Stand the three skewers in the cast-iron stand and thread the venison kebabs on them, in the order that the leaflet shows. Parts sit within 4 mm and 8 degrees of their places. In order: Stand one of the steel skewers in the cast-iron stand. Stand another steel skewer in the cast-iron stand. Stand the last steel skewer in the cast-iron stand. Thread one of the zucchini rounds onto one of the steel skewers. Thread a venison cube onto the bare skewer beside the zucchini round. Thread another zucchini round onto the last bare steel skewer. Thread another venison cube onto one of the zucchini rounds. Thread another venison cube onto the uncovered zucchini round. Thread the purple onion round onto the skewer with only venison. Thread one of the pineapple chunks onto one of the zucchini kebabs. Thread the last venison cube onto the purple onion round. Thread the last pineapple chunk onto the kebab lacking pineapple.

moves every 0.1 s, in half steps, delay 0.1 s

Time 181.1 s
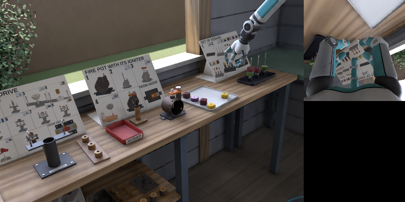C523 R610619652476588540453453575050t500467647i532490647m520527646r480526646l468490646e668497562

R421518430494480499500
R423522429498480498500
R423526429502480500500
R425530429502480504500
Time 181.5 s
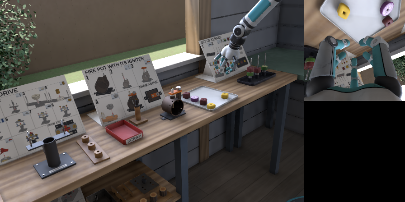C523 R591623637472590533441457568050t500467647i532490647m520527646r480526646l468490646e661499559

R425532431502480504500
R427538433500480502500
R427542435496482498500
R432554441489484489500
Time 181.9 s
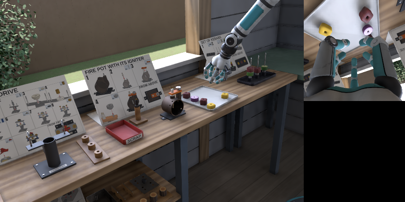C523 R574632621467590530432456558050t500467647i532490647m520527646r480526646l468490646e652502557

R438562448484484480500
R456564462482488480500
R476558476484494483500
R491534489491496491500
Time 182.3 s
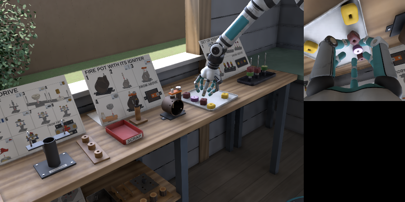C523 R562646611478596516421472555050t500467647i532490647m520527646r480526646l468490646e639514558

hold
hold
hold
hold
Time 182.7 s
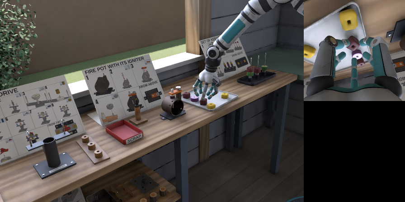C523 R562649610480597513420476555050t500467647i532490647m520527646r480526646l468490646e636518559

hold
R502500504
R504500504
hold
hold
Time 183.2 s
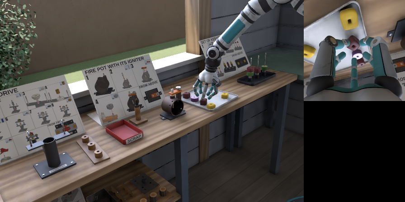C523 R562649611480597513420476555050t500467647i532490647m520527646r480526646l468490646e636518560

hold
R502508500
R502518500
R502524500
R502526500
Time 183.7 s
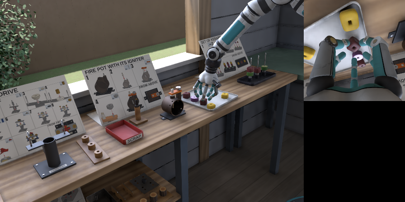C523 R562651610480597513420476555050t500467647i532490647m520527646r480526646l468490646e635519560

R502524500
R502516500t500502500i498501500m499499500r501499500l501500500
R502508500t500506500i494502500m497496500r503496500l505502500
Rt500509500i491503500m495493500r505494500l508503500
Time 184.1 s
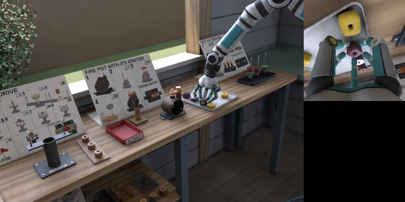C523 R562656610480597513420476555049t500468647i532490647m520527646r480526646l468490646e633522561

Rt500510500i490503500m494492500r506492500l510503500
Rt500505500i492502500m493491500r507491500l511503500
Rt500500499i499500500m500500499r500501500l505501500
Rt500505498i494502497m497496497r503496497l503501498
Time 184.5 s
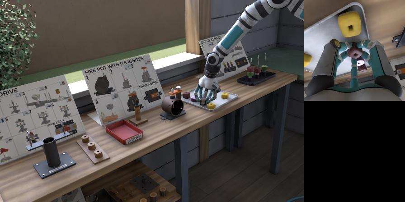C523 R561657610480597513420476555035t500476648i524492648m515521648r484521648l476492647e633523562

Rt500510495i488504493m493491494r506492494l508503494
R502500500t500513494i483506491m490486492r510487492l514504492
Ri483506491m490485492l515504492
Ri484505492r510488493
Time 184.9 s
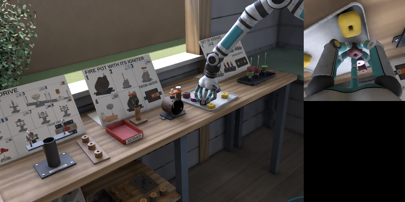C523 R562657610480597513420476555033t500477646i523493647m515521647r485520646l477493646e633523562

R504482502
R504454504
R515424511500502500500
R533404525500504500500
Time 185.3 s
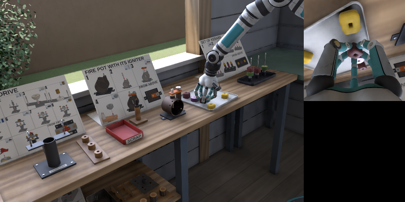C523 R562653611480597513420476555032t500477646i522493647m515520646r486519646l478493646e635520561

R550402541500506498500
R568416555500508498500
R579434564498510498500
R585446570498512498500
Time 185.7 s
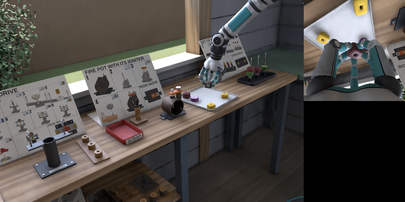C523 R572633619481597515422476558032t500477646i522493647m515520646r486519646l478493646e646508559

R588452574500512498500
R590458575500512498500
R590462575500514500500m491486492r509490494l514502493
R590466575500514500500
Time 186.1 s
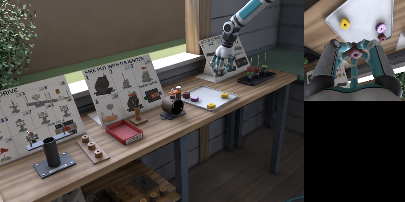C523 R591622635483597515428477565032t500477646i522493647m514520646r486519646l478493646e657503563

R592468575500512498500
R592472575500512498500
R592474577500514498500
R594478577500512498500
